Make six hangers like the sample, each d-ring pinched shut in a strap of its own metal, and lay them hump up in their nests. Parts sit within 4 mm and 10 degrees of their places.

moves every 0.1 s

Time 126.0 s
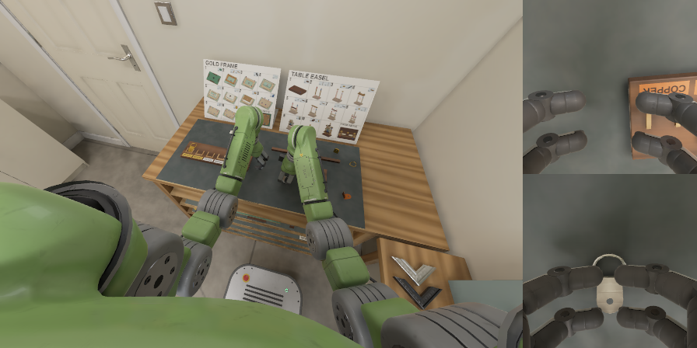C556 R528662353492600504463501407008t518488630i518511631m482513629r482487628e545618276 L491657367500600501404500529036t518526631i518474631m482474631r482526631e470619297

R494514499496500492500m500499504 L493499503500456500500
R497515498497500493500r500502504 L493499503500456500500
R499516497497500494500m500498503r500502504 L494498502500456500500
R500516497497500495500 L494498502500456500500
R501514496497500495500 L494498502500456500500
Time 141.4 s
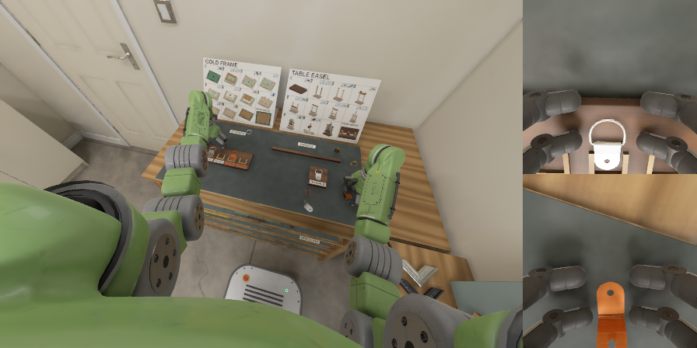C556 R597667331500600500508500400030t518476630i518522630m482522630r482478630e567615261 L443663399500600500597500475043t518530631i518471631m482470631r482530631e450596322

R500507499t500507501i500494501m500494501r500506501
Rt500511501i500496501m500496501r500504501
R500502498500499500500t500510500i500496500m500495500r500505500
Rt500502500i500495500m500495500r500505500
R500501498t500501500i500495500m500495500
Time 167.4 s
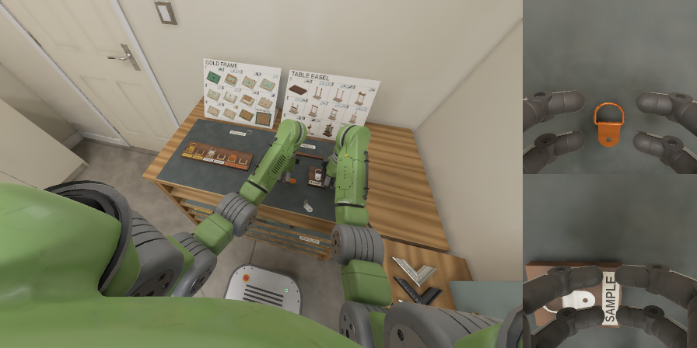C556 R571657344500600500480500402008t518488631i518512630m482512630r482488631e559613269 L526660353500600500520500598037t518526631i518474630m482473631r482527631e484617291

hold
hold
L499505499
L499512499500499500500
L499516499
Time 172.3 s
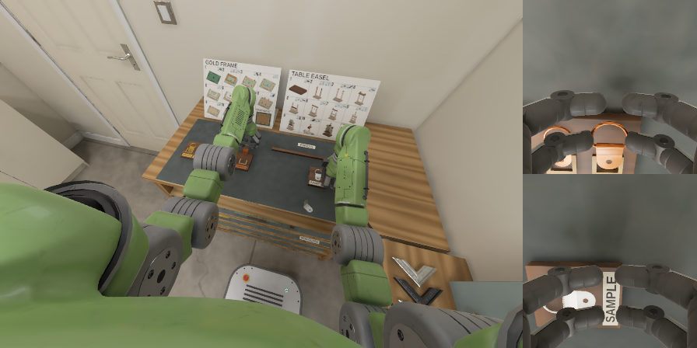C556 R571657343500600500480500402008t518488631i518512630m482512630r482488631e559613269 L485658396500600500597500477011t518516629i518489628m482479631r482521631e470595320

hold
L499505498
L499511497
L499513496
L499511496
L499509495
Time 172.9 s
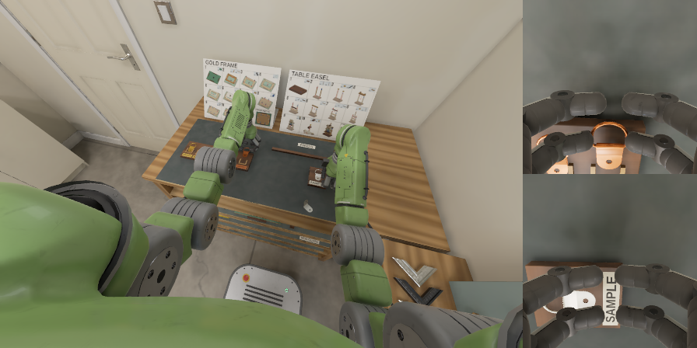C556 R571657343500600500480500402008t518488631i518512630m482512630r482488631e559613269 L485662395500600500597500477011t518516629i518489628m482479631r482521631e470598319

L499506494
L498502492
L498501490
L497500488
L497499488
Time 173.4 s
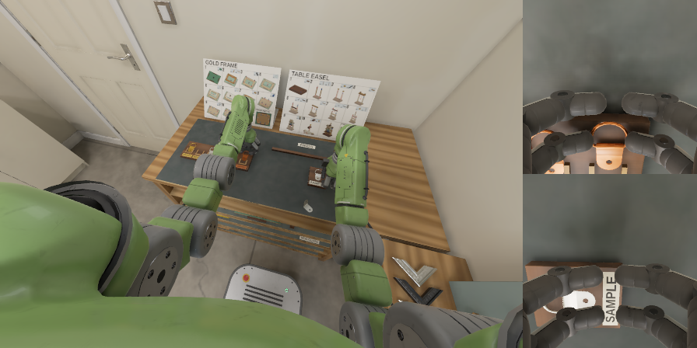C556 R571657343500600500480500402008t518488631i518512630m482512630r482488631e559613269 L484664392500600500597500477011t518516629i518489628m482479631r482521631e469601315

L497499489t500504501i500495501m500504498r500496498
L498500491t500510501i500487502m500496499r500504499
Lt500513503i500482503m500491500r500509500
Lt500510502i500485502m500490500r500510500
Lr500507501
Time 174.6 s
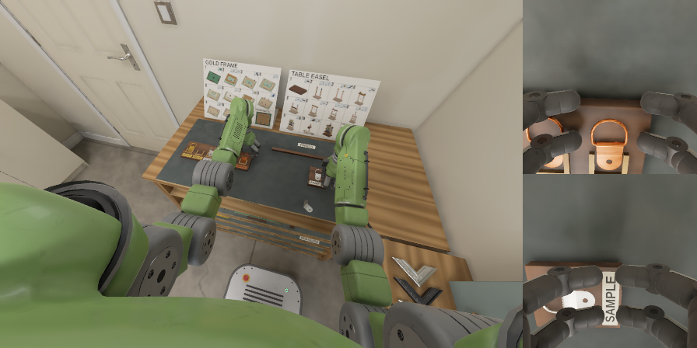C556 R571657343500600500477500403010t518486631i518513630m482513630r482487631e559613268 L483665388500600500597500477044t518530631i518470631m482470631r482530631e468603312

R477499479500517500500t500487501i500513500m500513500r500487500
R472499474500521500500
R467500470499525500500e488505475 Le500500502
R465500469499526500500t500499500
R468499472499524500500t500500499
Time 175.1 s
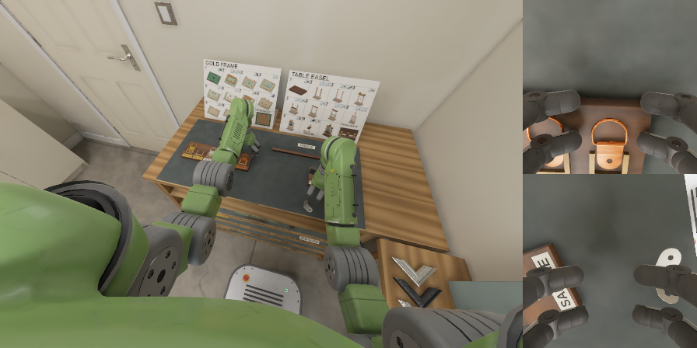C556 R556658330501600500443501418036t518473632i518526631m482526630r482474631e554618256 L483665389500600500597500477044t518530631i518470631m482470631r482530631e469604313

R473500476499521501500
R480500482499516501500
R486500487500511500500
R492500493500506500500
hold
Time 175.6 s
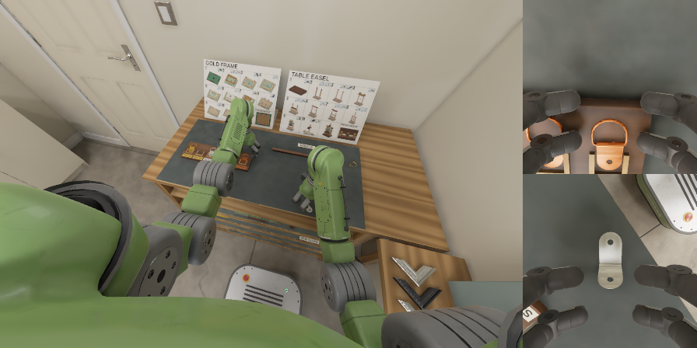C556 R547658322501600500424501435036t518474631i518526631m482526630r482474631e551621249 L483665389500600500597500477044t518530631i518470631m482470631r482530631e469604313

R500499499
hold
R500501499t500503500i500497500m500498500r500503500
R500508499500501500500t500502499i500497499r500503499
R500516499t500504499i500494498m500494498r500506498
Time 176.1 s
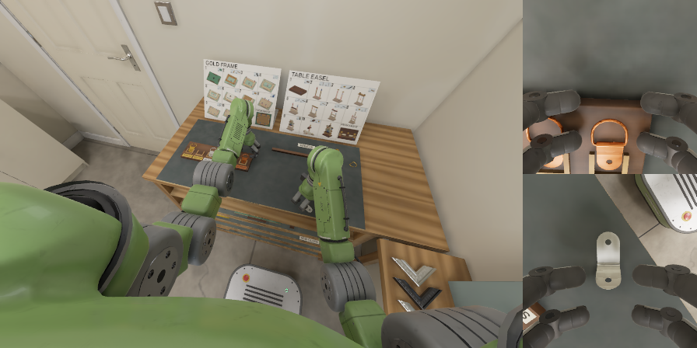C556 R546659322500600500423500436032t518476630i518524630m482525630r482476630e551621249 L483665389500600500597500477044t518530631i518470631m482470631r482530631e469604313

R501522499500501500500t500499500i500499500m500499500r500501500
R501523499500501501500t500502500i500497499m500497499r500503499
R501519499t500500501i500501501m500501501r500499501
R500513499t500501500i500498500m500498500r500502500
R500506499t500501500i500499501m500499501r500501501
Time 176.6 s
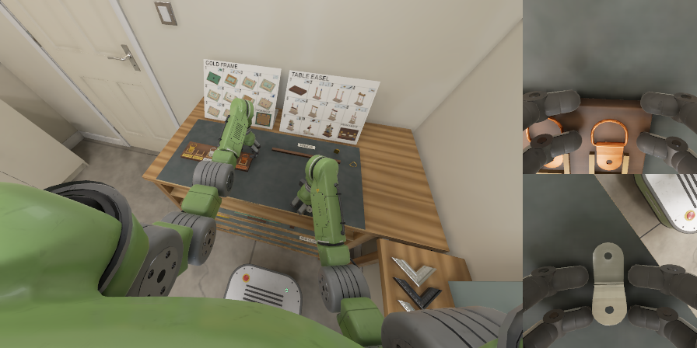C556 R547669322500600499422499437028t518477631i518521630m482522630r482478630e551628248 L483665389500600500597500477044t518530631i518470631m482470631r482530631e469604313

R500503499t500505500i500496501m500496501r500504501
R500501499i500496501m500496501r500504501
Rt500504500i500495500m500495500r500505500
Rt500503500i500495500m500495500r500505500 L500499499
R500500499t500503500i500496500m500495500r500505500
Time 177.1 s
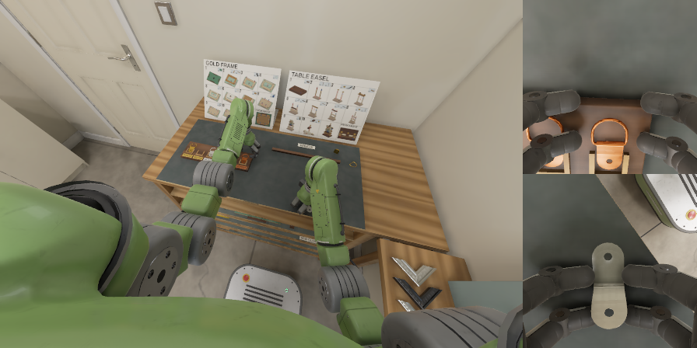C556 R547670322500600500422499437019t518482630i518516630m482517630r482483630e552628248 L483665389500600500597500477044t518530631i518470631m482470631r482530631e469604313

Rt500499500i500499500m500499500r500501500
R500499499t500501498i500495497m500497498r500503498
R500498499t500503497i500492495m500495496r500505496
R500497499t500505497i500491495m500493496r500507496
R500497498
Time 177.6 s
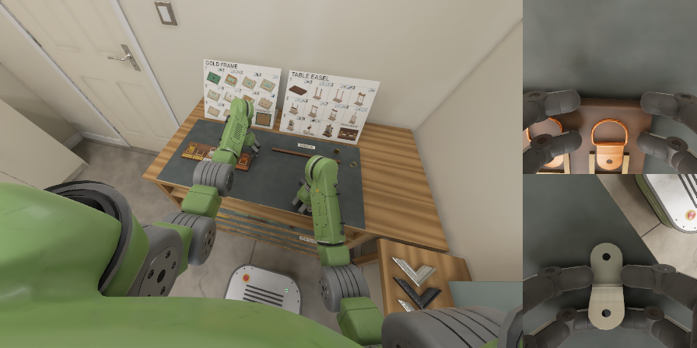C556 R547669322500600500422499437018t518481630i518515630m482510627r482490627e551628248 L483665389500600500597500477044t518530631i518470631m482470631r482530631e469604313

Rt500508497i500489496m500495499r500505499
R500499499
Rt500509497
hold
Rt500507496m500499500r500501500
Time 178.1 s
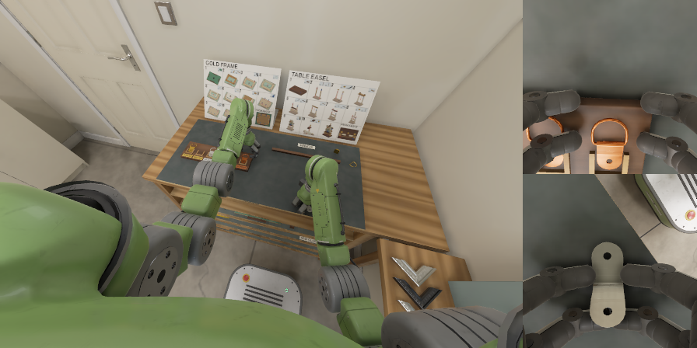C556 R547669322500600500422499437017t518482631i518516632m482507627r482493627e551628248 L483665389500600500597500477044t518530631i518470631m482470631r482530631e469604313

R500496499t500505497i500491496m500501501r500499501 L500496499
R500491499t500504497i500493496m500503501r500497501 L500489499
R500485499t500504498i500494497m500503502r500497502 L500483499
R500480499t500503498i500495497m500503501r500497501 L500481498
R500478499i500494497r500498501 L500484498
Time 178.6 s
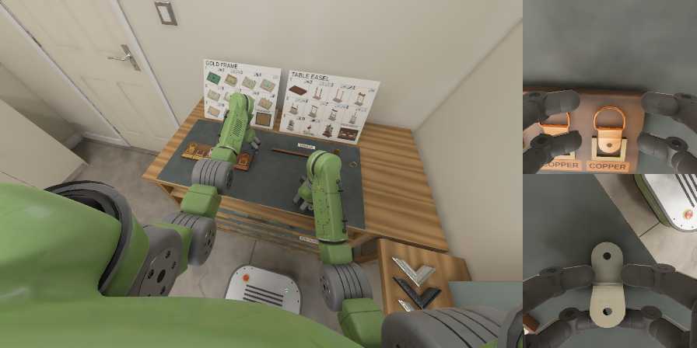C556 R546662322500600500422499437018t518482631i518516631m482510629r482490629e551625249 L483659389500600500597500477044t518530631i518470631m482470631r482530631e469602313

R500480499t500504498r500499500 L500491499
R500485499i500493497m500499500r500501500
Rt500506497i500492496m500497499r500503499
Ri500491495
Rr500502499
Ri500491496
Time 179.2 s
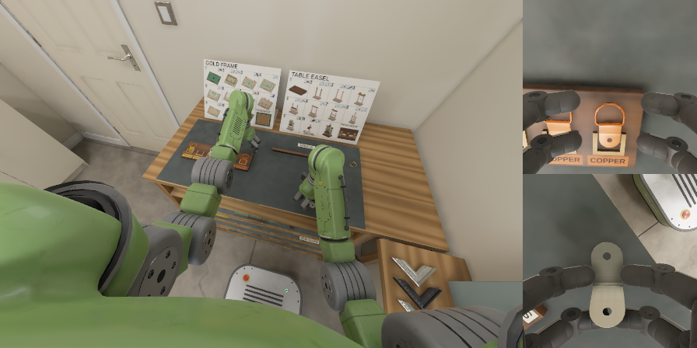C556 R546658322500600500422499437018t518482631i518516631m482508628r482492628e551621249 L483658389500600500597500477044t518530631i518470631m482470631r482530631e469601313

Rt500505497i500492496r500499500
R501499499m500501500
Ri500493497
hold
hold
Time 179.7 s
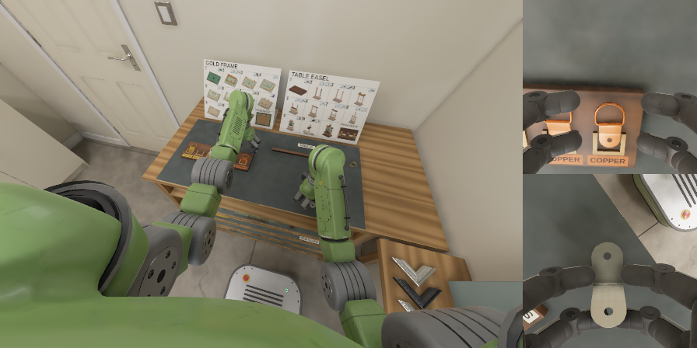C556 R547658322500600500422499437018t518482631i518516632m482509628r482491628e551620249 L483658389500600500597500477044t518530631i518470631m482470631r482530631e469601313

B503502500
Ri500492496 B512509500
B525519499
B537528499
B544534499
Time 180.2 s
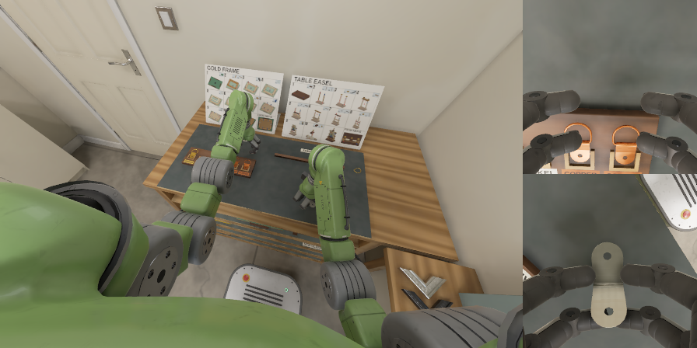C556 R546657323499600500422500437018t518482631i518516632m482509628r482491628e551621249 L482657390500600500597501477044t518530631i518470631m482470631r482530631e469601313

R497502504499500499500 B545535500
B540531499
B531524499
B518514499
R504497493
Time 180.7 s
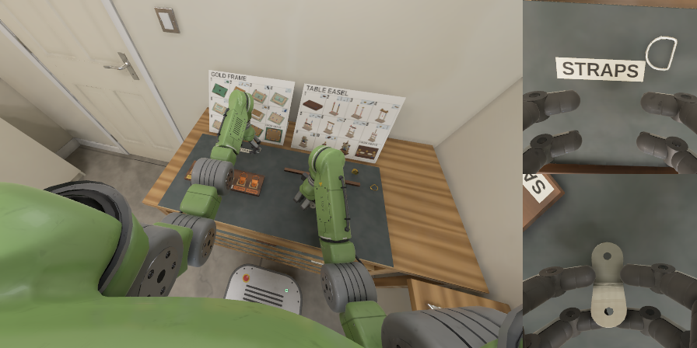C557 R547658320500600499422500437018t518482631i518516632m482509628r482491628e553620246 L484658387500600499597500477044t518530631i518470631m482470631r482530631e470601310

R503498495
hold
hold
hold
hold
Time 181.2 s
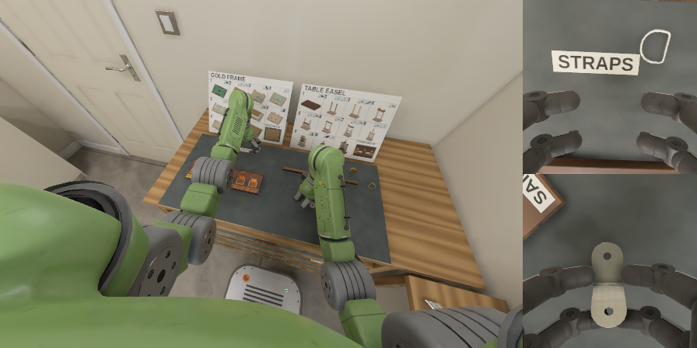C556 R547658322500600499422500437018t518482631i518516632m482509628r482491628e551620250 L483658389500600500597500477044t518530631i518470631m482470631r482530631e469601313

hold
hold
hold
hold
L507500502500485500500t500497500i500502500m500502500r500498500
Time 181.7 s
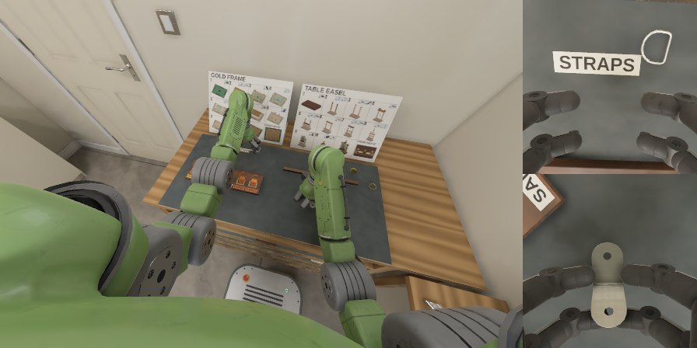C556 R547657322500600500422500437018t518482631i518516632m482509628r482491628e551620250 L483658389500600500598500478044t518530631i518470631m482470631r482530631e469601313

L514500506500469500500t500498500
L518500508500459500500t500496499i500505498m500505498r500495498
L519499508501457500500t500499500i500501500m500501500r500499500
L519499507501457500500t500498499i500504499m500504499r500497499
L519499506501457500500t500500501i500501501m500501501r500499501
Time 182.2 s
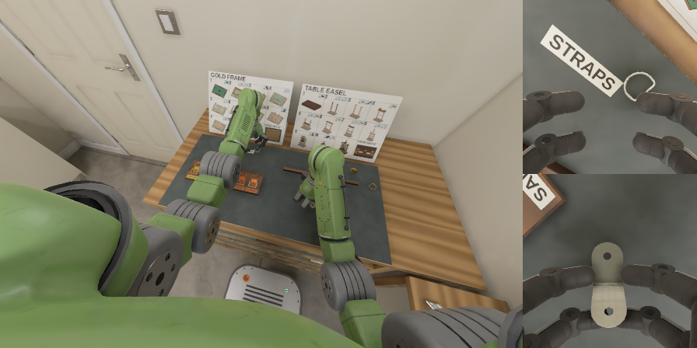C556 R547658322500600499422500437018t518482631i518516632m482509628r482491628e551620249 L492658393500600500588500548036t518526630i518474630m482474630r482527630e473600317

L519500507500456500500t500499500i500502500m500502500r500498500
L519500507500456500500t500497499i500506498m500506498r500494498
L517499507501460500500t500499500i500499500m500500501r500500501
L514499505501467500500t500501501i500498501m500498501
L508499503501480500500
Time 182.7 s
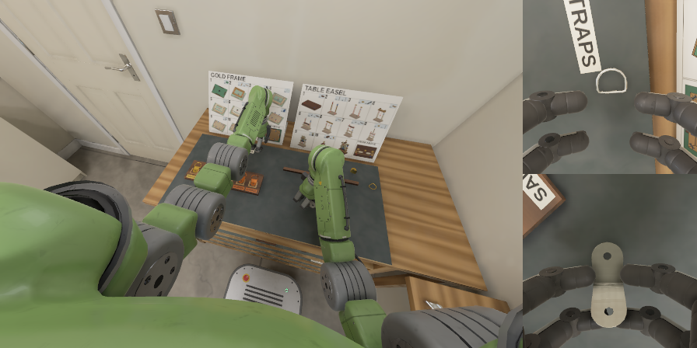C556 R547658322500600499422500437018t518482631i518516632m482509628r482491628e551620249 L501658397499600500538501593035t518525631i518475630m482475630r482525631e478597322

L503499500500492499500t500501500
Lr500501500
hold
hold
Rt500504498i500492495
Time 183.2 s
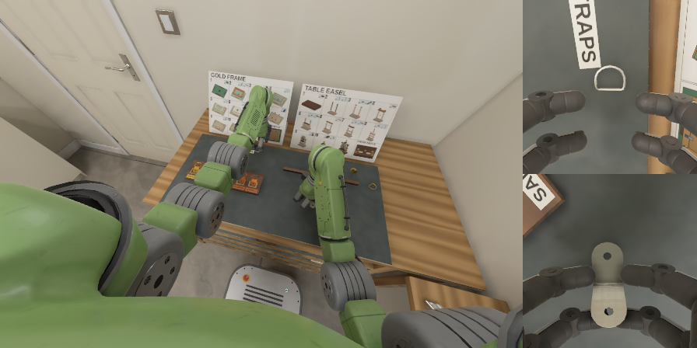C556 R547658322500600499422500437018t518482631i518516632m482509628r482491628e551620249 L501658397500600500535500594036t518526630i518474631m482474631r482526631e479597323

L499499499
hold
hold
Rt500505498i500492496 L499499498
Rm500499500r500501500
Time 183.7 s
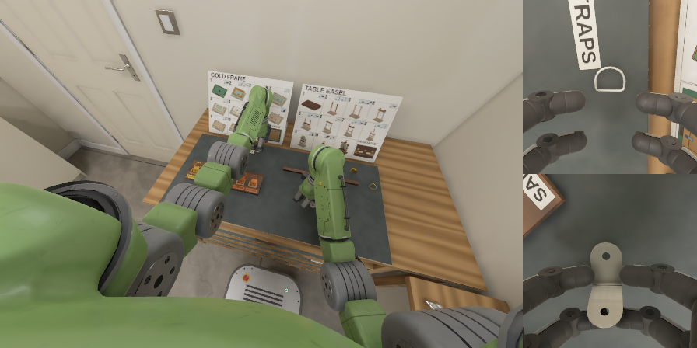C556 R547658322500600499422500437018t518481632i518515631m482509628r482491628e551620249 L501658397500600500535500594036t518526630i518474631m482474631r482526631e478597323

hold
L500503499e501505502
L500511498500499501500e501507501
Ri500493496m500501500r500499500 L500518498500498501500e501506499
Ri500494497 L500520499501498500500
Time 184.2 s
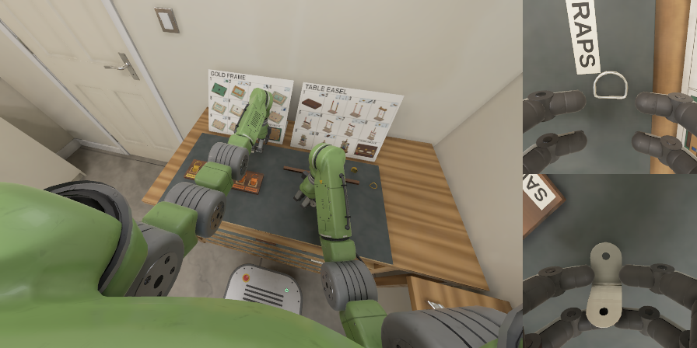C556 R547656322500600499422500437018t518481632i518515631m482508628r482492628e551619249 L501662397499600500534501594036t518526630i518474631m482474631r482526631e479598323

Rr500498500 L500519498
Rm500501501r500499501 L500514498
L500508499t500495500i500505500m500505500r500495500
Rt500505497 L500504499
Li500505500m500505500r500495500
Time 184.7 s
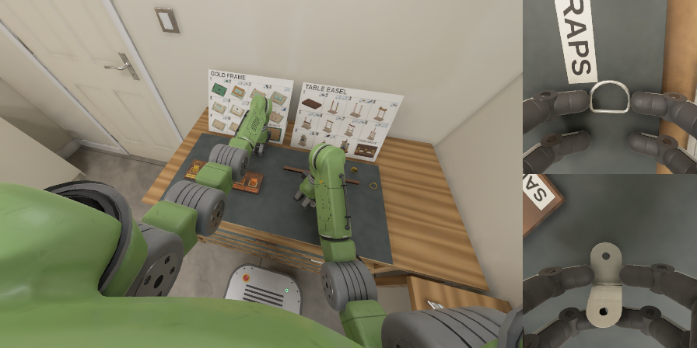C556 R547656322500600499422500437018t518481632i518515631m482509629r482490629e551619249 L501668397500600500533500594028t518522630i518478631m482478631r482523631e479599323

Rr500500499 Lt500498500i500505500m500505500r500495500
Lt500498500i500505500m500505500r500495500
L499499498t500502499i500502499m500501499r500498499
L499498498t500499498i500505497m500503498r500496497
Rt500506497i500493497m500499499r500501500 Lt500496497i500508495m500506496r500494496
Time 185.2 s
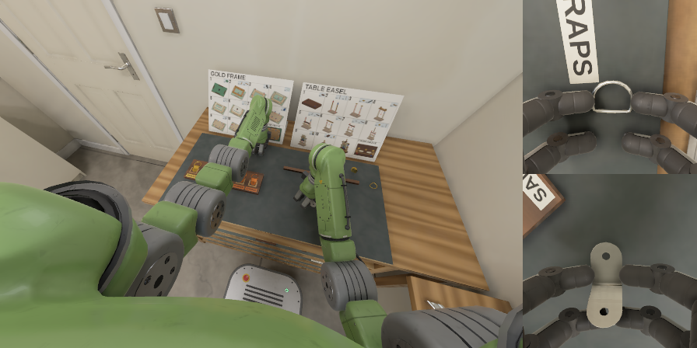C556 R547656322500600499422500437018t518481632i518515631m482509629r482490628e551619249 L501668397500600500533500594026t518523630i518481630m482483629r482517629e479600323

L500497499m500507497r500494497
L500497498t500492498i500510497m500507498r500493498
L500497498t500491497m500505499
L500498498i500511497
Li500512495
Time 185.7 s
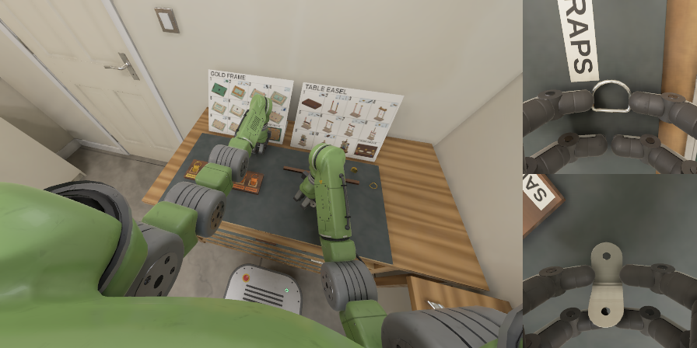C556 R547656322500600499422500437017t518482632i518515631m482509628r482491628e551619249 L501667397500600500533500594025t518521631i518480632m482491626r482509626e479600323

Lt500493497i500511495m500500501r500500501
Lt500495497i500510495m500498501r500502501
R497500503500497500500 Lt500496498i500507496m500496502r500504502
R491500510500492500500t500505497i500494497m500501500r500499500 Lt500497498i500506497m500495502r500505502
R484499518500486500500e495490518 Lt500497499i500505498m500495502e500499501
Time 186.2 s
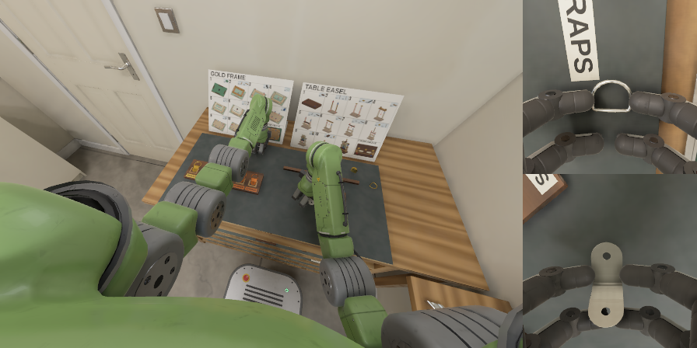C556 R544656325500600499427499431018t518482632i518515631m482509628r482491628e551619252 L501667397500600500533500594025t518521631i518480631m482487628r482513628e478599323

R479500525500481500500e493487524 Lr500503502
R474500531501477500500i500493497e491488530 Li500506498m500499501r500501501
R471501535501474501500m500499500r500501500e488490534 Lt500496498i500507497m500501500r500499500
R471504534501473501500t500506497i500492497 Lt500495497i500508497m500503499r500498499
R475510530502475500500i500492496 Li500508496
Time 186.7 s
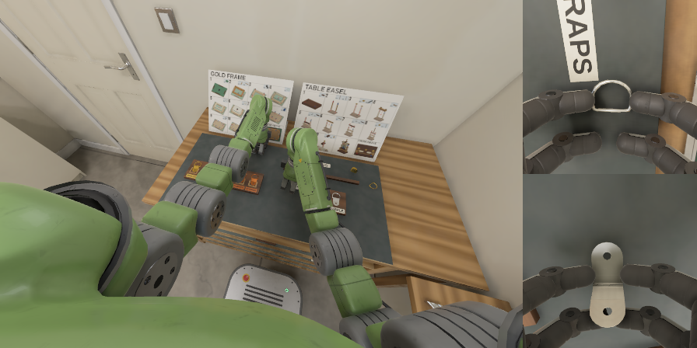C556 R531658341500600499462499407017t518482631i518516632m482509628r482491628e546613266 L501667397500600500533500594025t518522631i518480632m482487629r482513629e479600322

R483516521502481500500 Lr500498499
R491520510501489501500t500505497
R497520502501496501500t500503498i500496498
R500516499t500501500i500499500
R501509499t500499500i500501500m500501500r500499500
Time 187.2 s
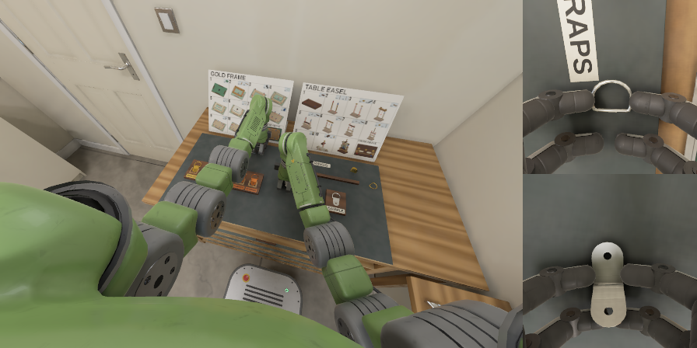C556 R527667345500600500475500403018t518482631i518516632m482508628r482491628e543616271 L501667397500600500533500594025t518522631i518480632m482488628r482512628e479600322

Rt500498500i500502500m500502500r500498500
Rt500497500i500503500m500503500r500497500
R500499499t500494499i500507499m500511501r500489501
Rt500492500i500509499m500515502r500485502
Rt500495499m500513502
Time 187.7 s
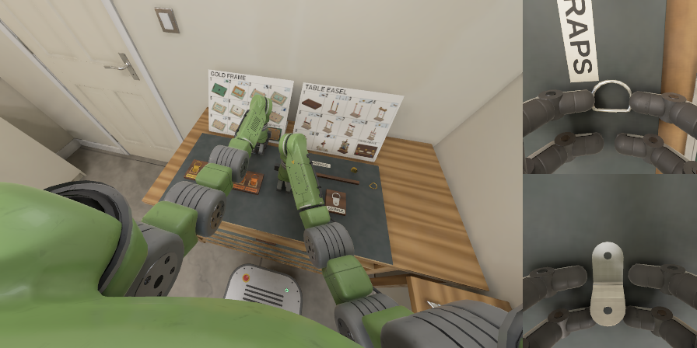C556 R528668345500600500475500403033t518475631i518523631m482520629r482479629e543616270 L501667397500600500533500594025t518522631i518480632m482488628r482512628e479600322

Rt500498500 L500493498
Rm500504501 L500482497i500507497m500499500r500501500
R503496498r500498501 L505475490500499500500
R507490497 L513475476500498500500
R515483495 L521482460500497500500t500496498
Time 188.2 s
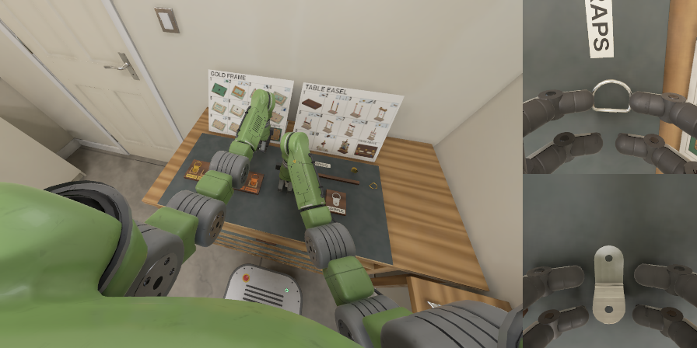C556 R529665345500600500475500403036t518474631i518526631m482526631r482474631e544616270 L504658391500600501531499595025t518522631i518480632m482487628r482513628e479602319

R524479492 L528490447500497501500
R535480490t500507500i500494500m500494500r500506500 L533497440499496501500
R546486487t500512500i500488500m500489500r500511500 L535500438499496500500
R550492486t500512500i500488500m500488500r500512500 L533500441499497500500t500495498i500508496m500501500r500499500
R547496487t500508500i500494500m500495500r500505500 L530501446499497500500
